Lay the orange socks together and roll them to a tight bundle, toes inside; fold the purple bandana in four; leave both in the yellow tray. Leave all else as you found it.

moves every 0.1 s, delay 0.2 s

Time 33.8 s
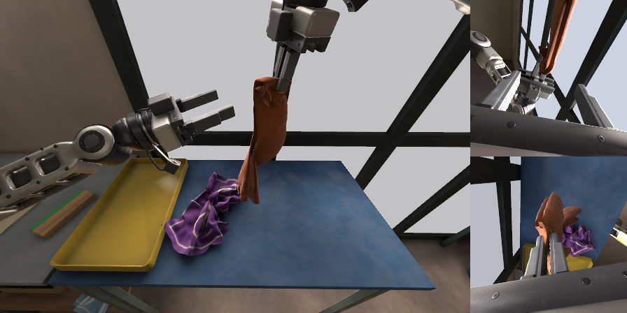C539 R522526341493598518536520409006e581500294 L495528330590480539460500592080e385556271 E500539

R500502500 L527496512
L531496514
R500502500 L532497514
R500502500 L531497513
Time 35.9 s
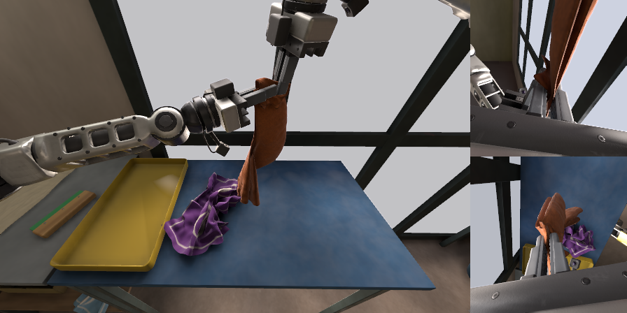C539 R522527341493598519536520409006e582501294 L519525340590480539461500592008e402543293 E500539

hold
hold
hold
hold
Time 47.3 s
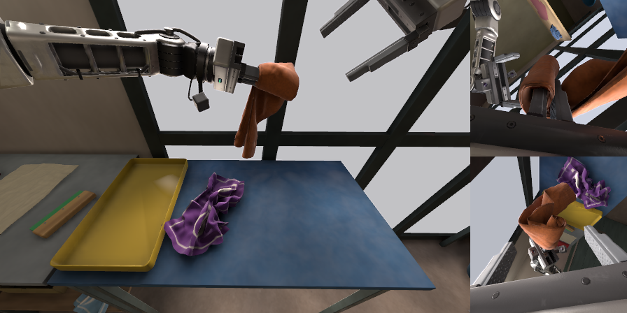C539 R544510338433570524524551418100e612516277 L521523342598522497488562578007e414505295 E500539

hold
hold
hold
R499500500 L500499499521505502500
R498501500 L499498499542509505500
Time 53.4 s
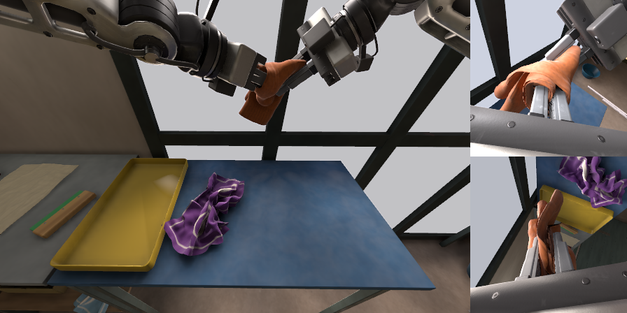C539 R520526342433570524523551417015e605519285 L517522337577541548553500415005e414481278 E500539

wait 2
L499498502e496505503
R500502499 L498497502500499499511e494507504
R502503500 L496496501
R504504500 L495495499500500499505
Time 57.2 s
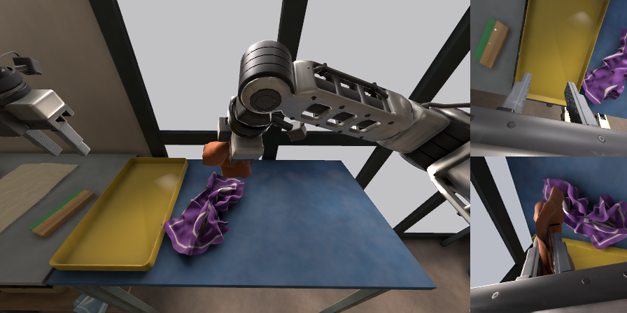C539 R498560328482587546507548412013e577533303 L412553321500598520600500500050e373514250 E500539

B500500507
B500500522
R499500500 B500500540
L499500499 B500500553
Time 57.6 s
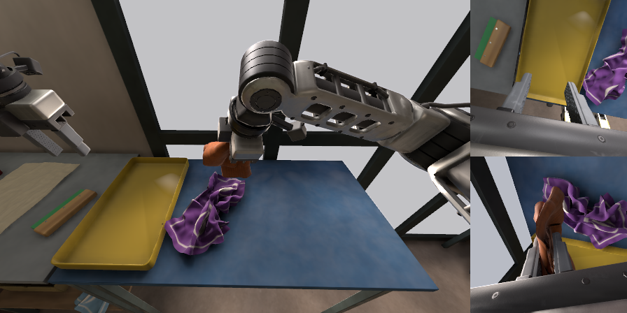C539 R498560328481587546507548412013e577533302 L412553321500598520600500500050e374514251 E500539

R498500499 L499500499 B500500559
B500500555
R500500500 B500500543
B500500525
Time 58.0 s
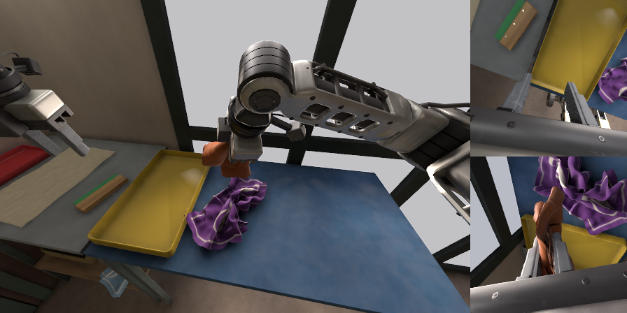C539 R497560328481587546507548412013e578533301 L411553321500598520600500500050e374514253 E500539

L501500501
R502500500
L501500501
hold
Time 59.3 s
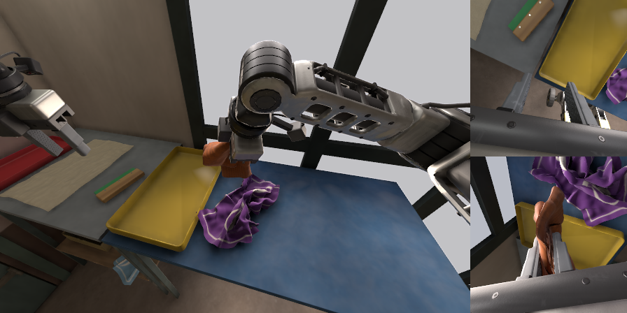C539 R498560328481587546506548412013e577533303 L412553321500598520600500500050e373514250 E500539

R477506497492501502500e476513506 Le500500500
R467509495488501503500e466518506
R459511493484502503500e457520505
R453510492482502504500e453515502
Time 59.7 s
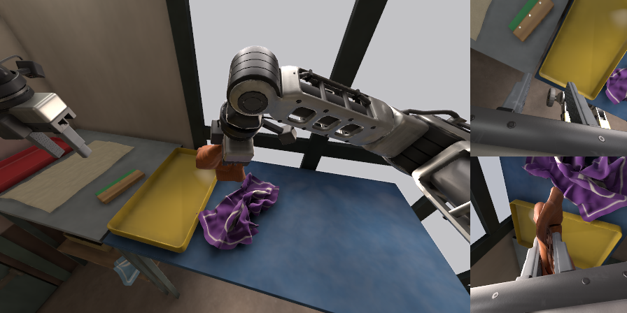C539 R491562327480590538505540408013e567539305 L412554321500598520600500500050e373514250 E500539

R451511492482502504500e453508500
R451511492482503505500
R452511492482503505500
R453511492482502504500
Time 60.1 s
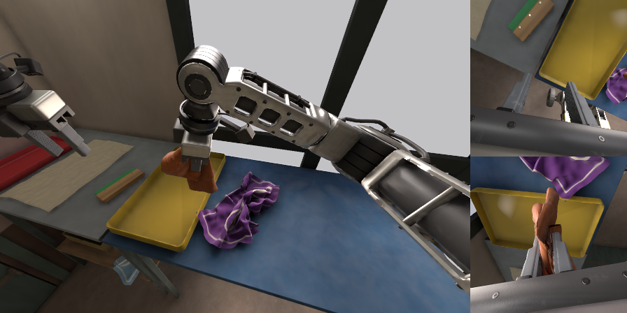C539 R470566324476596515500515401013e547543305 L412553321500598520600500500050e374514250 E500539

R458516491482502504500
R466522491483502504500
R478529490484502504500
R487535490485501503500
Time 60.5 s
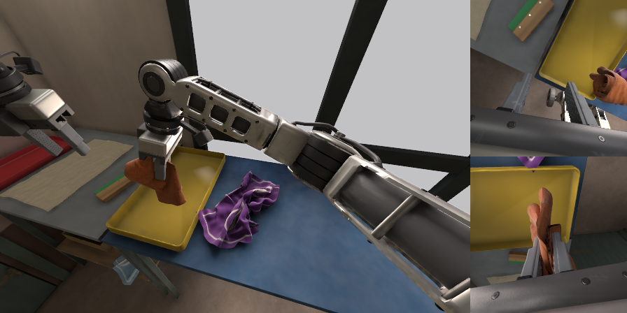C539 R451573320471595490497488401013e530545301 L412553321500598520600500500050e374514250 E500539

R494538492487501502500
R497538495490500501500
R501535501493500500500
R504532506
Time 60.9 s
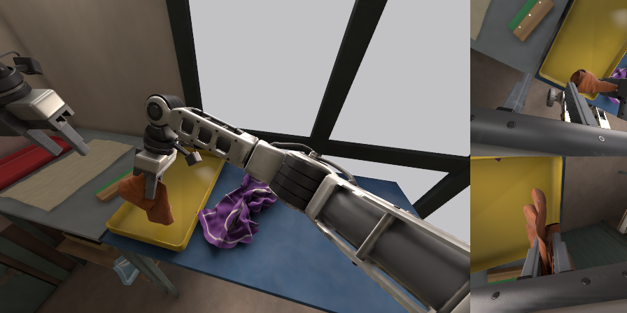C539 R446588316467590471496468405013e525553297 L412553321500598520600500500050e374514250 E500539

R506528511501500498500
R508523515506499496500
R510519518510499495500
R512516519514499495500e509499505
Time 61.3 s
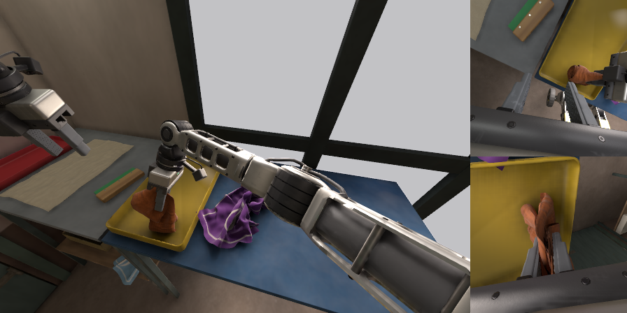C539 R448601319469590469496467406013e524556295 L412553321500598520600500500050e373514250 E500539

R511513516518499495500
R508511510520500496500
R505510504522500497500
R503508499524500497500
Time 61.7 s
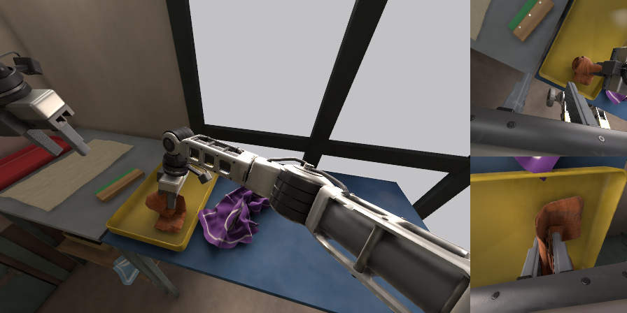C539 R452607326476596488496486401013e527556297 L412553321500598520600500500050e373514250 E500539

R502507495525500498500e513518496
R502506495524500498500e506535484
R502505496523501498500e501541477
R502503497521501498500e499535477
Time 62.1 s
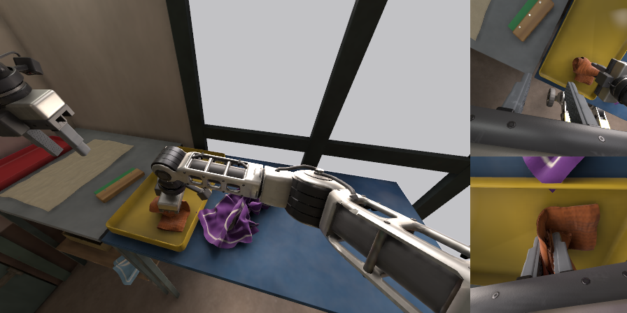C539 R453612326480595525497525403013e535566295 L412553321500598520600500500050e373514250 E500539

R501502498516500499500e499524483
R501502498510500499500
R501502500505500499500e499506494
hold
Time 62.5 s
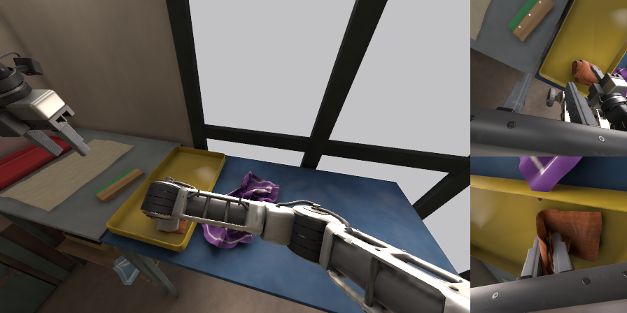C539 R454612324481586548496548413013e535576288 L412553321500598520600500500050e374514250 E500539

hold
R501502500
hold
hold
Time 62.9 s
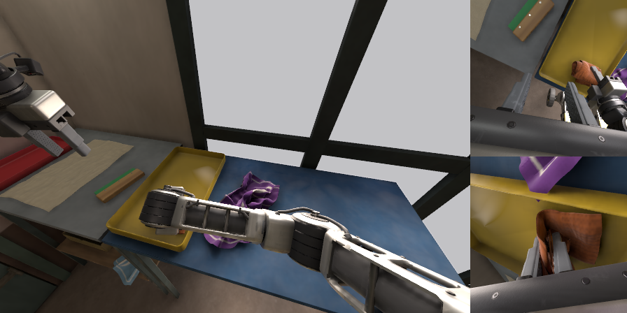C539 R454613324481584552496552415013e535578287 L412553321500598520600500500050e373514250 E500539

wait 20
R501501501500500499510
hold
hold
R500502500
hold
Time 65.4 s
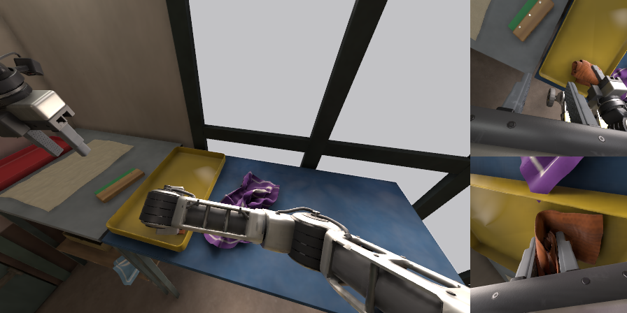C539 R454613324482584552497552415023e535578287 L412553321500598520600500500050e373514250 E500539

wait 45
R500501500500500500522
R501499498
R503496496e500505497
R506491494e500509493
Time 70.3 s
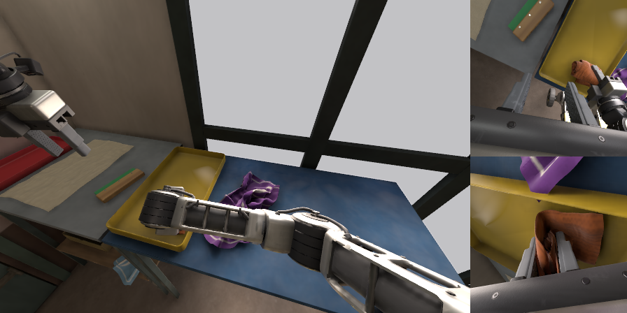C539 R454612324481583553496553415044e535578287 L412553321500598520600500500050e373514250 E500539

R507483492499500499500e499509492
R510477490499499499500e499506494 L501500500
R512474490498498498500 L501501500500499500500
R518474491494494496500 L503504501500497499500
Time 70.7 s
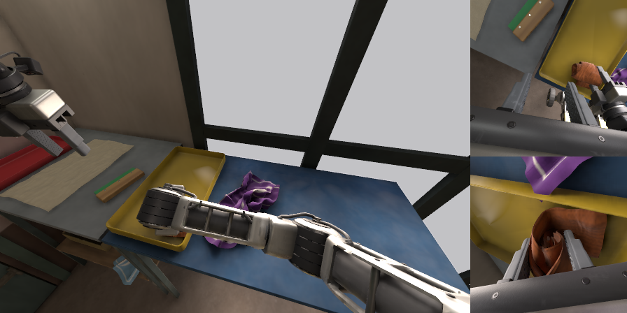C539 R456607322482584552497552415045e535581284 L412553321500598520600500500050e374514250 E500539

R523474493490490493500 L505507501500495498500
R530475496485485490500e512482519 L507509502499492497500
R535475498482482488500e515476523 L508511502499491496500
R537476499481480487500e518468526 L510512503499490496500
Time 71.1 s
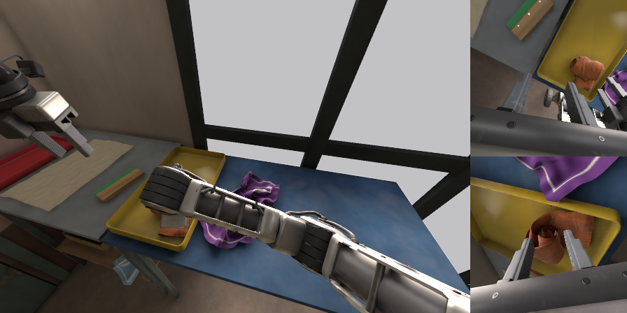C539 R464596318483589543507545411045e537580286 L413555321501598520600498504050e374514251 E500539

R538477499481478486500e525457530 L512513504499489496500
R538482503484475488500e531453528 L518514507499487495500
R538489507489473490492e534456521 L526515510498484494491
R536498512495469493500e537461514 L535517514496482493500
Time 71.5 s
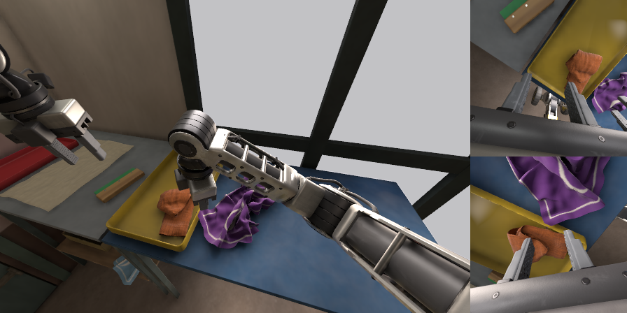C539 R481585317494599511545513411045e550561300 L418561323504598519597492522050e375513255 E500539

R534505516499465496493e539466508 L543519518495479493484
R533510518501463497500e538470503 L548520520494478492500
R533511519502462498494e534483498 L550520520494477492493
R533512519502462498500e531495494 L550520520494477492500
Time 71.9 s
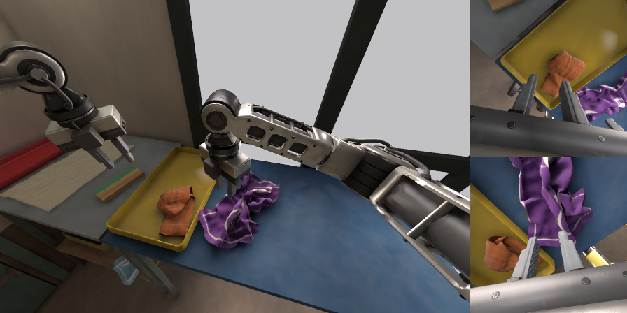C539 R495584321500600504578502437030e562549304 L432567328508599515588486546034e381508265 E500539

R532512519502462498494 L550520521495477492494
R532512519503462499500 L550519522495477491500
R532512519503461499494 L551519522494477491493
R532512519503461498500 L551519522494477492500
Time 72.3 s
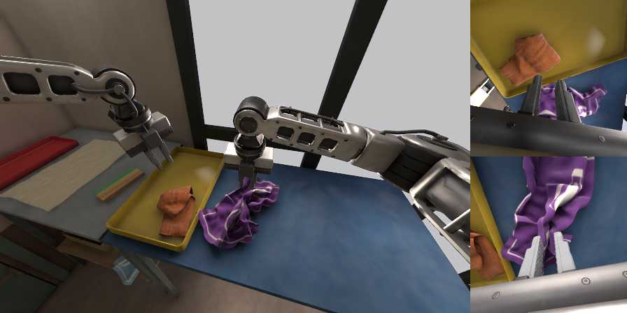C539 R509590330501600507599500489018e576545302 L453576337515598510565483574021e395506282 E500539

R532513518503461498496 L550520522495477492495e539510526
R532513518503461498500 L550520522495477492500
R531512518503462498494 L550519522495477492493
R528510517502466498500e516497491 L550519523495477491500
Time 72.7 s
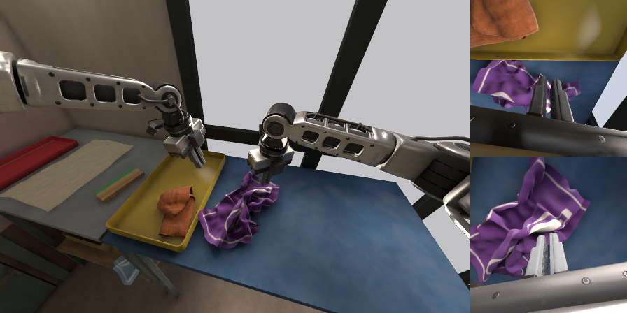C539 R525595339497599511586497551006e590545296 L478586348525597507530485594007e416511298 E500539

R524509514502471498500e512497493 L549518523495477491500
R517506510502479499500e509499494 L545516521495479493500
R511504505501487500500e505499497 L538514517496482494500
R505501503500494500500e502499499 L527510513497487495500
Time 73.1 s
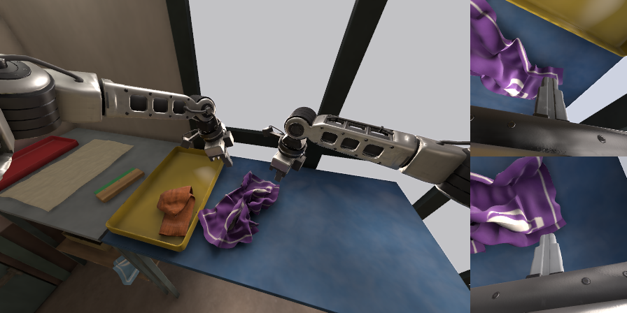C539 R536600346494599512553493585000e596545293 L500594357534594509495492600000e434521305 E500539

R501500501 L515506509498492497500
L506502504
L502500501
hold
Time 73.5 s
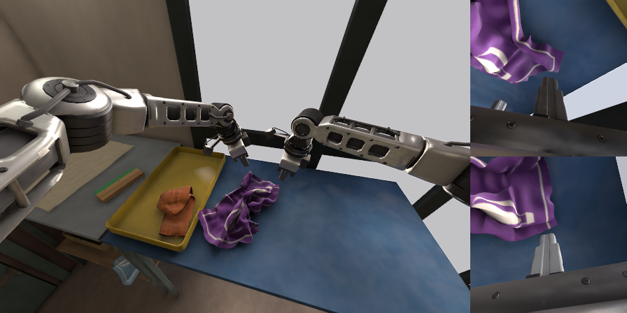C539 R538600347493599512546493589000e596545292 L510598362537592510478498597000e442525306 E500539

hold
R500504500500499500500 L499505501
R500510499499499500500 L499511501500500501500
R499519499497500501500 L498521501500500503500
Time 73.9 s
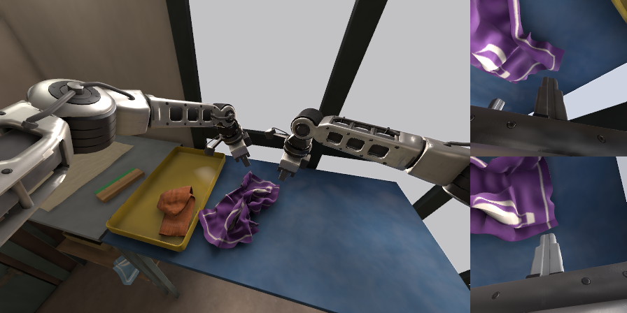C539 R538601347493599512546493589000e596545292 L510599362537592511478498597000e442525306 E500539

R499525499496500501500 L498528502500500504500
R497527500497500501500 L498530502500500503500
R496525501498500500500 L499527501
R495520501 L500521500500500501500
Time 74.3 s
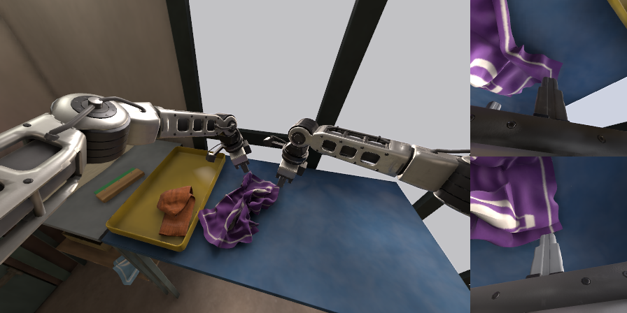C539 R538609346492599507545497589000e595548292 L509608363533594511478497597000e445530306 E500539

R495515501 L500515500
R497509501 L500509500
R500505501 L498505501
R507502501 L496502502
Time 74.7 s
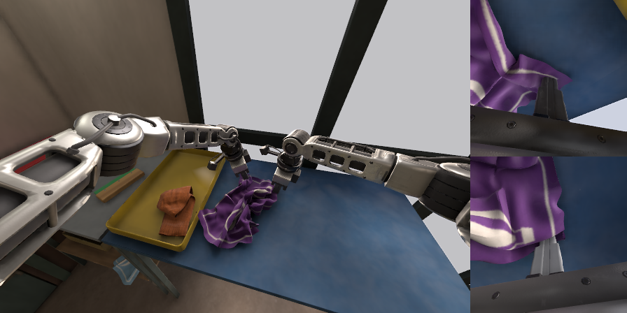C539 R535617347492599506545498589000e591552293 L509617363532594510478497597000e448537306 E500539

R513502502 L493502503
R518502503500500500500 L490502504
R520502503 L489502505
R522502503 L488502505
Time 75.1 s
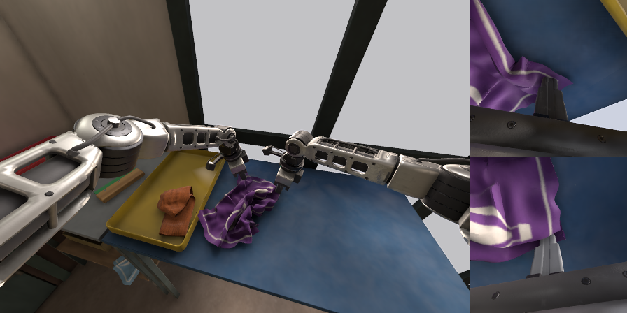C539 R540618348491599507545498589000e593552292 L507617364533594511478497597000e447538306 E500539

R521502504 L488502505
R520502503 L489502505
R518501503 L490501505
R513497502 L493496503
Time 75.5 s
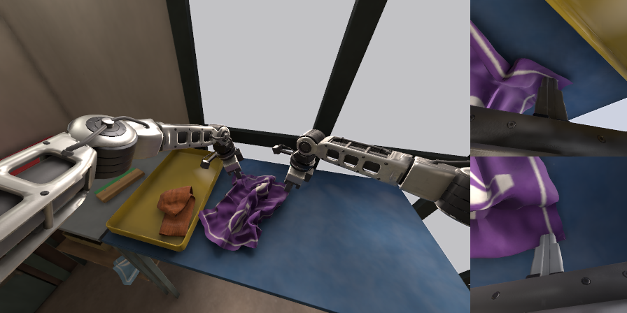C539 R547618349491599506545498589000e596552290 L503617366533594511478497597000e445538306 E500539

R507490501 L496489501
R502477500e505487500 L498477500500501500500
R500468497500502500500e506482501 L497469499501503501500
R496469491499508499500e505486500 L491468495502510503500
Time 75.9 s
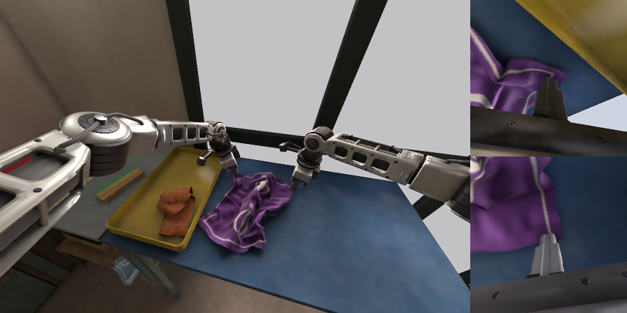C539 R552615349491599506545498589000e599551289 L500614367532594510478497597000e443537306 E500539

R491475483497515498500 L482473490503518506500
R487481477497522498500 L474478485505526509500
R484485472497526498500 L469483482506532511500e477476495
R483488469496527498500 L467485482506534512500e477477493
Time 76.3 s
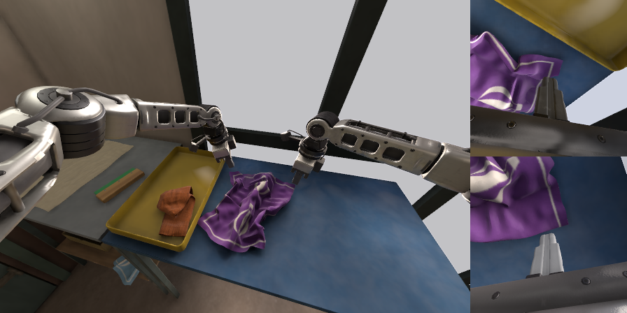C539 R548602343495600505562499578000e602545288 L493600363527596508504491599000e434525306 E500539

R483489469496528498510 L466486482505534511510e475480491
R482491471496527498509 L466490484505534510507
R481494473497526498517 L467495486503535509503
R480498476498526499500 L469499489501536507500
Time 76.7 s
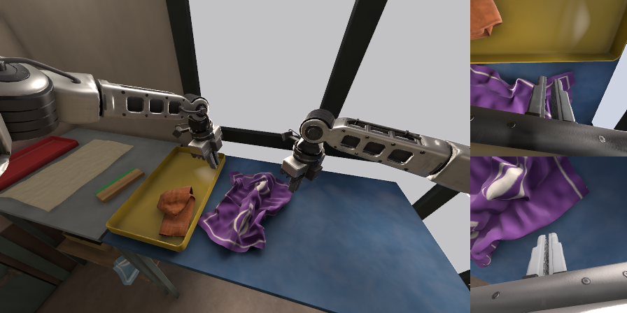C539 R541597330499600501588500547008e601544289 L478594355514599507554487583010e423516302 E500539

R479501477499525500514 L469503490500536505508
R479502477500524500500 L468505491500536505500
R479502477500524500517e492503505 L469505491500536505510e483501493
R480501479500524501500 L471505491500535505500
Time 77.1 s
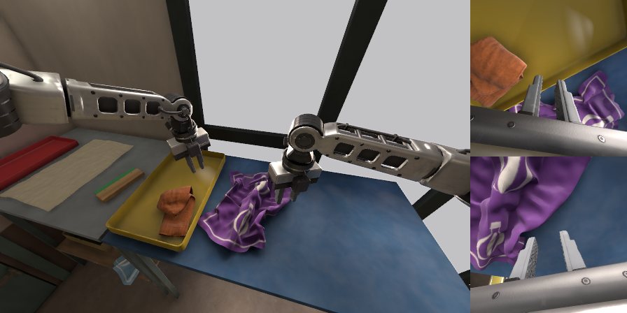C539 R533596321500600500599500516033e599546290 L466595351508600503587492549020e416517300 E500539

R481501481500522501500 L472504492500533505500
R486501485499516500500 L479504494499525504500
R491501490499510500500 L486502497500515503500
R496501496500505500500 L494501498500507501500
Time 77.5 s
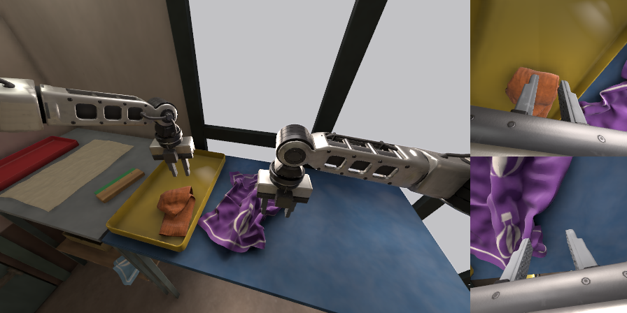C539 R525597312500600500599500483050e595548293 L454597347502600500600498501030e409518296 E500539

R499500499
hold
hold
L500504498
L499508496
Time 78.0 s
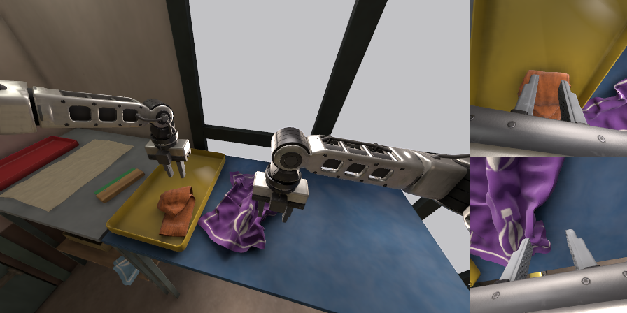C539 R523597310500600500597500476050e593549293 L451597347500600500600500491030e407518295 E500539

L498515492
L498520488
L499522488
L499520489
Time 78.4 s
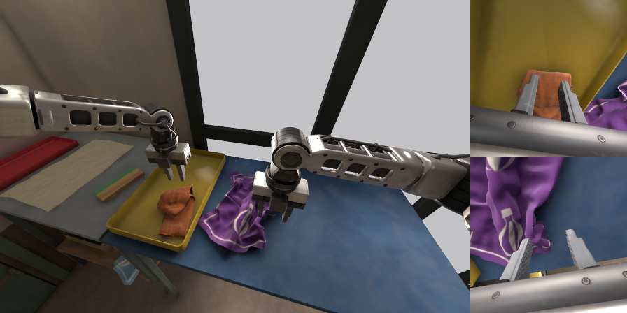C539 R523597310500600500597500476050e593549293 L451601345500600500600500491030e406519295 E500539

L499516490e498503499
L499512489e499499499
L499506488e497499498
L499501486
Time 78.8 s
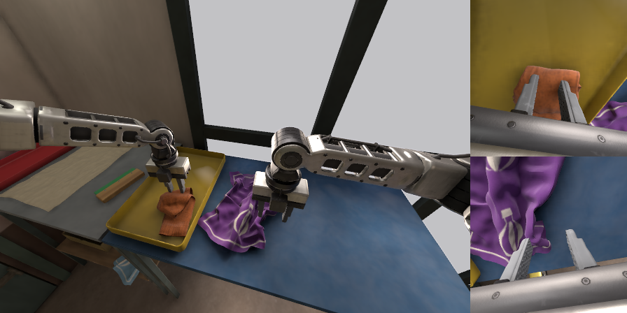C539 R523597310500600500597500477050e593549293 L450610339500600500600500491030e404521294 E500539

L499499485
L499499485e491502494
L500500485e490507494
L501500485e491504494
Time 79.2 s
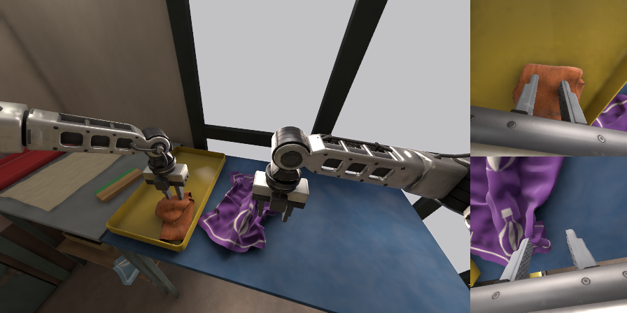C539 R523597310500600500597500477050e593548294 L450610334500600500600500491030e402521293 E500539

L501500486e493502495
L501500487e495499496
L500500490
L500500494
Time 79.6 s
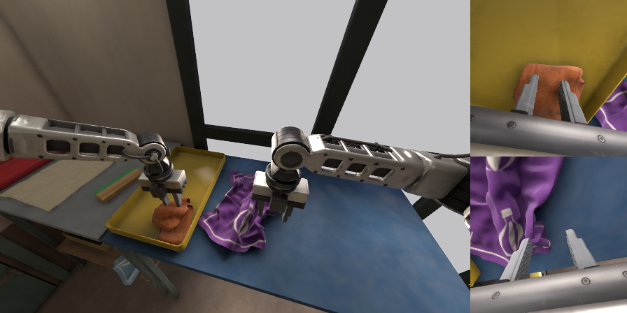C539 R523597310500600500597500477050e593549293 L450610328500600500600500491030e398522290 E500539

L500500497
hold
hold
hold
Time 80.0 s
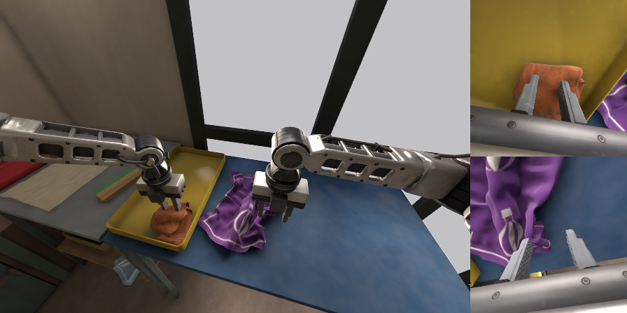C539 R523597310500600500597500477050e593549293 L450610325500600500600500491030e397522289 E500539

L501500499
L503500497
L505497495
L507493496500501500500
L507487502
L508483510500503500500
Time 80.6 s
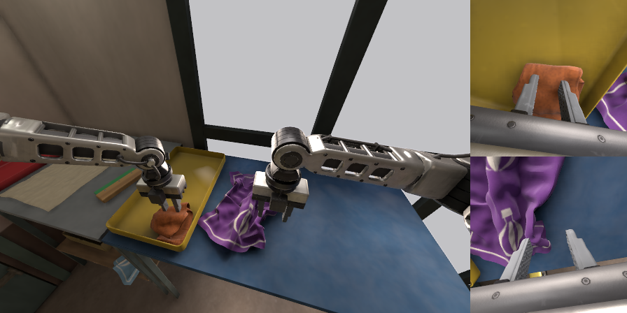C539 R523597310500600500597500477050e593549293 L452609323500600500600500491030e397521289 E500539

L510488521500505500500
L511498527500507500500
L509511523500507500500
L506520516500506500500
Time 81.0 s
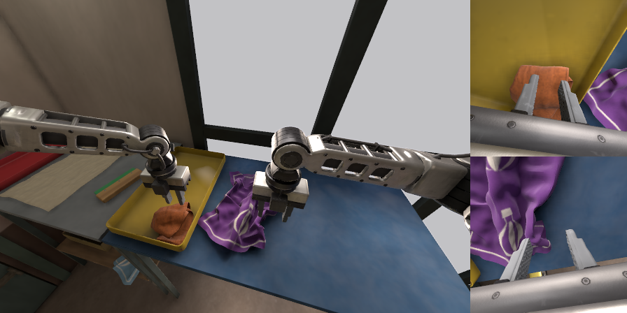C539 R523597310500600500597500477050e593549294 L455604329500600500599500486030e402520293 E500539

L503523508500505500500
L501522502
L499515495501502500500
L497508489
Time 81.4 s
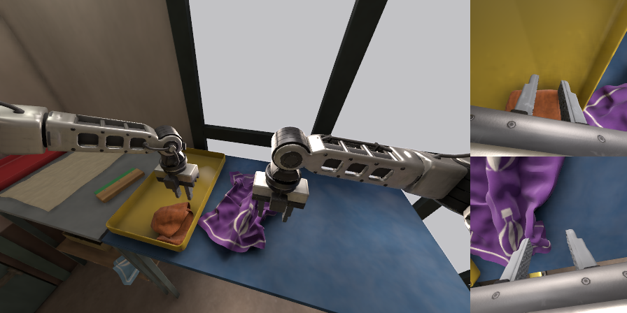C539 R523597310500600500597500477050e593549293 L458611335500600499598500478030e406525296 E500539

L496503486500500500500
L496501485e493494495
L496500484
L496499484
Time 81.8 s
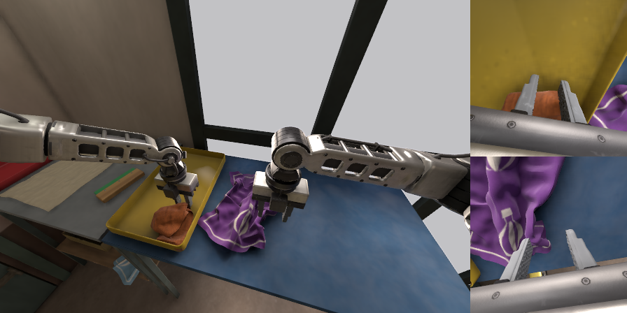C539 R523597310500600500597500477050e593549294 L457616330500600500597500476030e404526295 E500539

L496499484
L496500485
L498501489
L499501494
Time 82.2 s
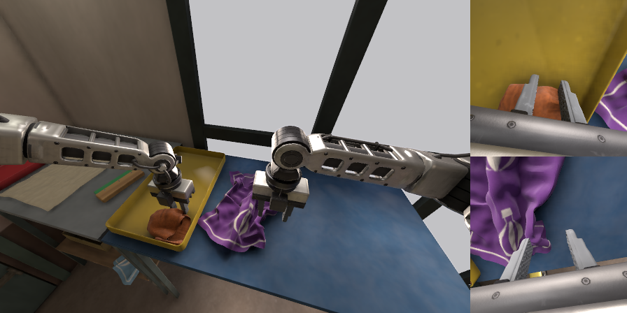C539 R523597310500600500597500477050e593548294 L455615324500600500597500476030e400524292 E500539

L499500497
hold
hold
hold
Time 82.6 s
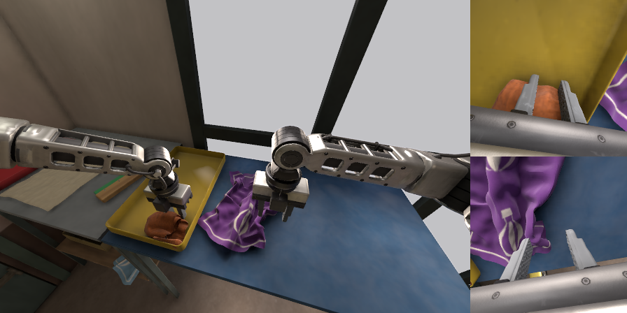C539 R523597310500600500597500477050e593548294 L454615321500600500597500476030e399524291 E500539

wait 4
L500498500
L500496500
L500492500
L500487500
